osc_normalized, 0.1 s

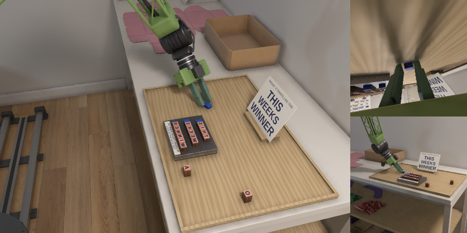R 962 118 16, 33 -55 -77, 86 51 0, 24. Camera 725 -653 651, 13 75 -65, 98 -17 -1

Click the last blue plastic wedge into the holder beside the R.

[0.000, 0.000, 0.000, 0.000, 0.000, 0.000, 0.83]
